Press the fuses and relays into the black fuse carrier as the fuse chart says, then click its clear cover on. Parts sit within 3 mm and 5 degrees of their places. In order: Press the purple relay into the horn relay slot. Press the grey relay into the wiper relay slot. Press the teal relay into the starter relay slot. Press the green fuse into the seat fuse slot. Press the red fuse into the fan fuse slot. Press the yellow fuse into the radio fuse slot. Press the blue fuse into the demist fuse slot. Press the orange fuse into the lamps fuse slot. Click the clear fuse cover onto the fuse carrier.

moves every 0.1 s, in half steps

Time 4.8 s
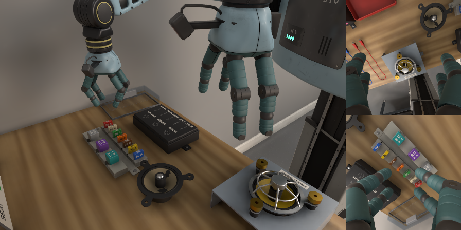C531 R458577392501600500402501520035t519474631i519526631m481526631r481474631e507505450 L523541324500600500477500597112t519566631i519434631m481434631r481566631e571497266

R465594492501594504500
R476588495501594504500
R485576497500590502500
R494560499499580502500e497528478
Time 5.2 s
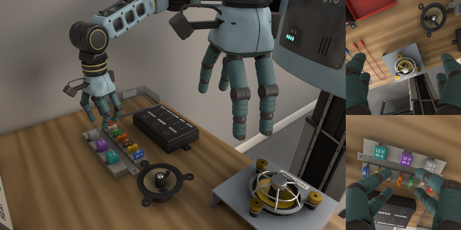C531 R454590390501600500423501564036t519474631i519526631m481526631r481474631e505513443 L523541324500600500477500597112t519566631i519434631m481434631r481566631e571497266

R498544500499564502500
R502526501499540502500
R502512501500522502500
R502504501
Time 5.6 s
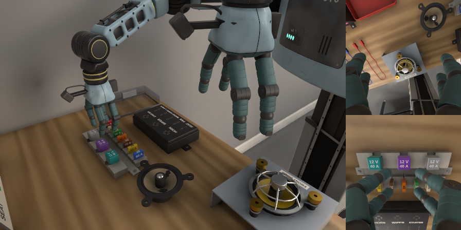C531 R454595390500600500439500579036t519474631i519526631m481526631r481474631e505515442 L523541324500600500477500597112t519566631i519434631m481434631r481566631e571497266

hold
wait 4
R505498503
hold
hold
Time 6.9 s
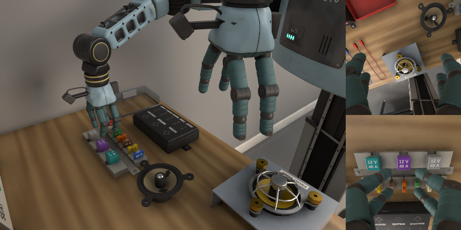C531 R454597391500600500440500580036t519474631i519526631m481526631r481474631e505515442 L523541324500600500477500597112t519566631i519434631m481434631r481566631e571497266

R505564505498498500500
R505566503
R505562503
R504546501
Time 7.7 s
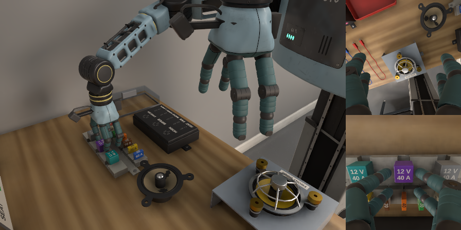C531 R454610391500600500439500579036t519474631i519526631m481526631r481474631e506524440 L523541324500600500477500597112t519566631i519434631m481434631r481566631e571497266

hold
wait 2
Rt500505500i500495500m500495500r500505500
hold
Rt500505500i500495500m500495500r500505500
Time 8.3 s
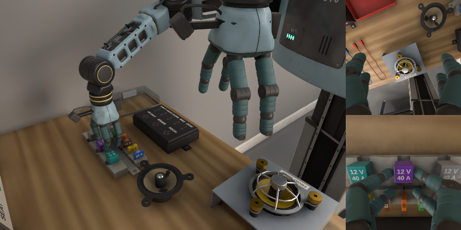C531 R454610391500600500439500579028t519478631i519522631m481522631r481478631e506524440 L523541324500600500477500597112t519566631i519434631m481434631r481566631e571497266

Rt500505500i500495500m500495500r500505500
Rt500505500i500495500m500495500r500505500
Rt500499500i500499500m500495500r500505500
Rt500499500m500495500r500505500
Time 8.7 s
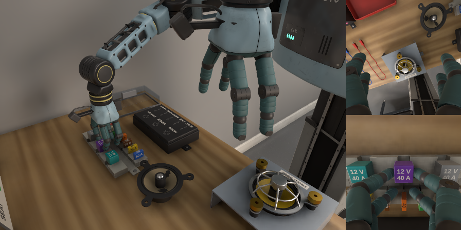C531 R454610391500600500439500579026t519479632i519521632m481517631r481483631e506524440 L523541324500600500477500597112t519566631i519434631m481434631r481566631e571497266

Ri500500499m500495500r500505500
Rm500495500r500505500
Rm500495500r500505500
Rm500495500r500505500
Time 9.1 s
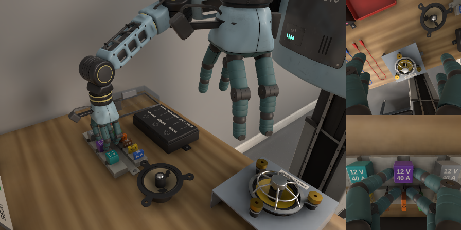C531 R454610391500600500439500579027t519479631i519522631m481512631r481488631e506524440 L523541324500600500477500597112t519566631i519434631m481434631r481566631e571497266

Rm500495500r500505500
Rm500495500r500505500
Rm500495500r500505500
Rt500509497i500488497m500490495r500510495
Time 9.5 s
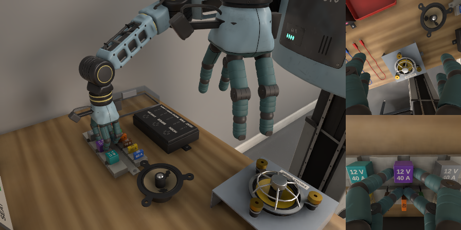C531 R454610391500600500439500579027t519479631i519522631m481507631r481493631e506524440 L523541324500600500477500597112t519566631i519434631m481434631r481566631e571497266

Rt500524489i500466483m500470479r500530479
Rt500535479i500452465m500458459r500542459
Rt500536477i500450459m500456454r500544454
R502492501
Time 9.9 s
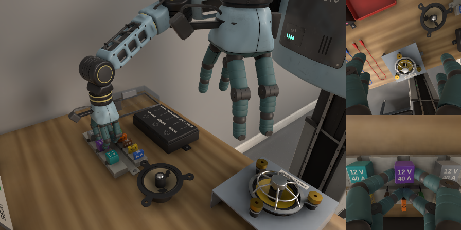C531 R454610391500600500439500579020t519483629i519520631m481504630r481496630e506524440 L523541324500600500477500597112t519566631i519434631m481434631r481566631e571497266

R502482501t500534479i500450458m500457455
R507462503e496474507
R511440504
R533424509
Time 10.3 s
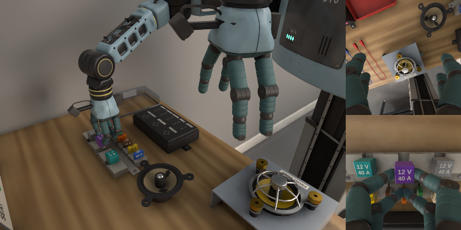C531 R455604391500600500439500579020t519483629i519520631m481504630r481496630e506521441 L523541324500600500477500597112t519566631i519434631m481434631r481566631e571497266

R565418516
R600430526
R627452532e519440590
R643474535e521456581
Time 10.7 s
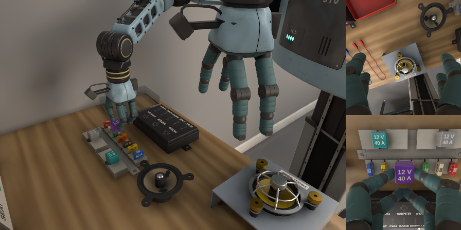C531 R469595395499600500439499579020t519483629i519520631m481504630r481496630e507511454 L523541325500600500477500597112t519566631i519434631m481434631r481566631e571497266

R650490535e526462578
R652496535
R652500537501500496500
R635504533
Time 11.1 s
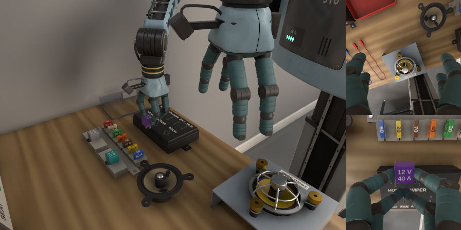C531 R491594400499600500439499579020t519483629i519520631m481504630r481496630e511505465 L523541324500600500477500597112t519566631i519434631m481434631r481566631e571497266

R604514525
R570524517
R539530507
R519526504
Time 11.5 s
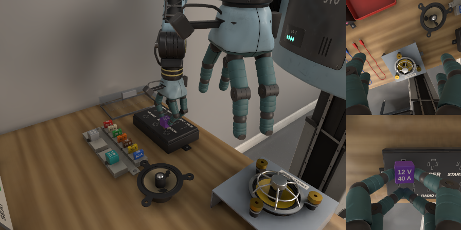C531 R502597403500600500439500579020t519483629i519520631m481504630r481496630e513506470 L523541325500600500477500597112t519566631i519434631m481434631r481566631e571497266

hold
hold
R502502501
hold
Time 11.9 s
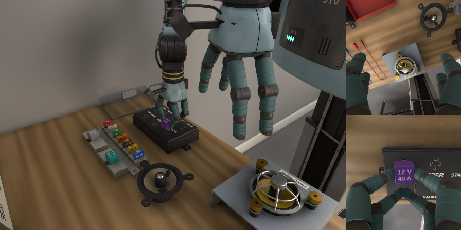C531 R503599403500600500439500579020t519483629i519520631m481504630r481496630e513507469 L523541325500600500477500597112t519566631i519434631m481434631r481566631e571497266

Rt500533480i500450457
hold
hold
hold
R502500500
hold
hold
R500498500
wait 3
R502506501500500502500
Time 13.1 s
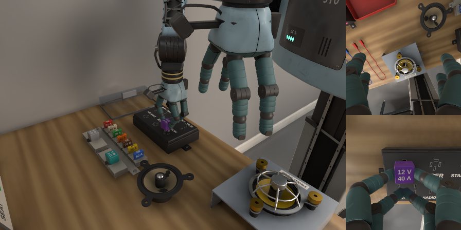C531 R502599403500600500439500579020t519483629i519520631m481504630r481496630e513507469 L523541325500600500477500597112t519566631i519434631m481434631r481566631e571497266

R500512502
R500516502502498501500
R500516502
R502518500e495514495
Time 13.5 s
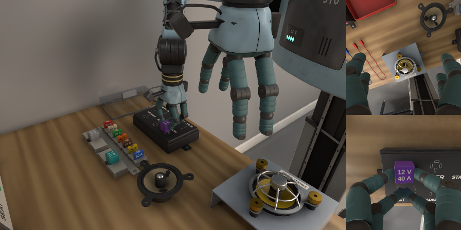C531 R502601403500600501439499579020t519483629i519520631m481504630r481496630e512508468 L523541325500600500477500597112t519566631i519434631m481434631r481566631e571497266

R504520499500500502500e498524499
R504524501e498530500
R504528501e499530502
R502530501e498526499
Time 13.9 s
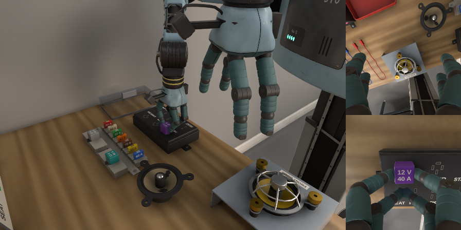C531 R502603403498600501439498579020t519483629i519520630m481504630r481496630e512511469 L523541325500600500477500597112t519566631i519434631m481434631r481566631e571497266

R502536501t500534478i500450460
R502534501
R502522501
R501508504
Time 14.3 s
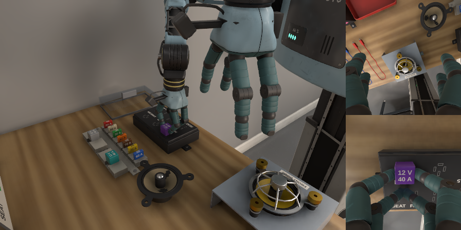C531 R502604403497600501439498579020t519484628i519520630m481504630r481496630e512513469 L523541324500600500477500597112t519566631i519434631m481434631r481566631e571497266

R501494504
R501492504
hold
hold
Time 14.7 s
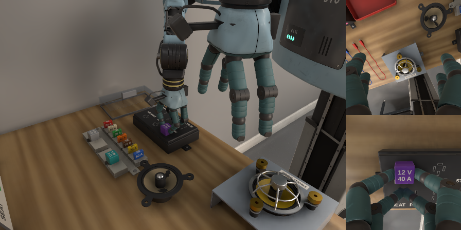C531 R502604403499600501439498579020t519484629i519520630m481504630r481496630e512513469 L522541324500600500477500597112t519566631i519434631m481434631r481566631e571497266

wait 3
Rt500527486i500458474m500464469r500536469
R502498501t500510496i500484494m500485492r500515492
R502502501t500499500i500501500m500501500r500499500
R502504501t500497500i500503500m500503500r500497500
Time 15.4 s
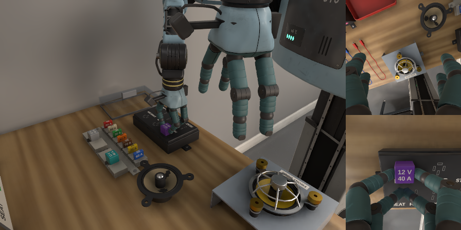C531 R502604403499600502439498579023t519482629i519521630m481506630r481494630e512513469 L523541324500600500477500597112t519566631i519434631m481434631r481566631e571497266

R502506501t500496500i500505500m500505500r500495500
Rt500490501i500509500m500517500r500483500
R500494502t500488502m500517501r500483501
R498478500t500494502i500502501m500515501r500485501
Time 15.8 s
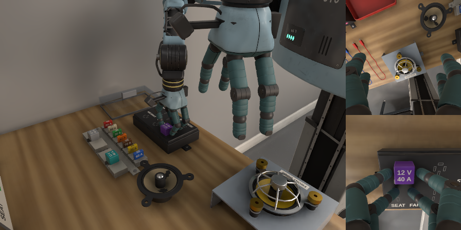C531 R502604403499600501439498579039t519473630i519529631m481518631r481482631e512513469 L523541325500600500477500597112t519566631i519434631m481434631r481566631e571497266

R488458501t500501500i500497500
R469444501t500504500
R433450503i500497500
R396464503e495488489
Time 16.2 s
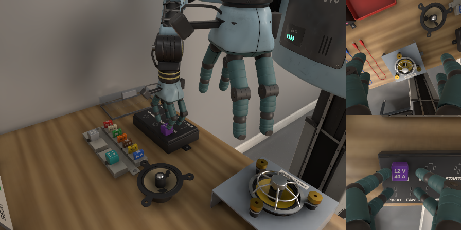C531 R498598403499600501439499579036t519474631i519527631m481525631r481475631e513510470 L523541325500600500477500597112t519566631i519434631m481434631r481566631e571497266

R369480503e487498472
R355490505e483504461
R351496504498500500500e478514448
R349498506
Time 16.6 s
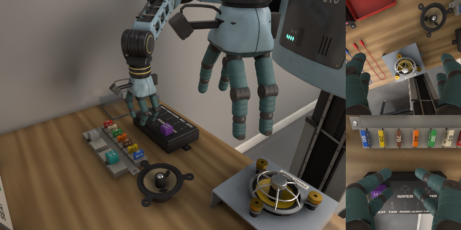C531 R477595404500600501439499579035t519474631i519526631m481526631r481474631e510511465 L523541325500600500477500597112t519566631i519434631m481434631r481566631e571497266

R349498504
R351506506
R366528504
R386554504
